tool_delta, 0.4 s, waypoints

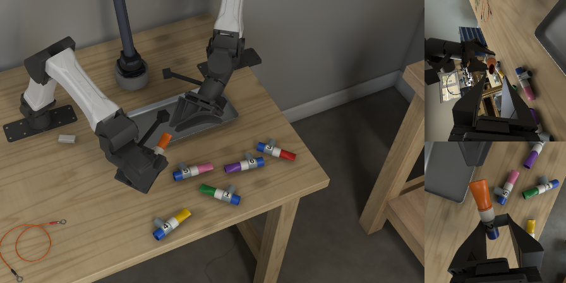R -87 1233 911, 32 90 30, 84 -12 -53, 46. L -45 1201 998, -43 45 -78, 35 88 32, 35. Camera 2139, 3 78 62, 100 -4 0

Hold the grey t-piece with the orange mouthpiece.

R500500500500500500495 L503496515503501493500
